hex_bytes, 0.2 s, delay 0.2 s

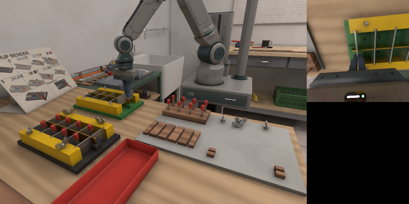R -129 292 768, 0 100 0, -88 0 47, 3. Base. Camera 371, -1 40 92, 100 3 0

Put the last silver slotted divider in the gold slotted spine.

80080083C800800800FF5800800800
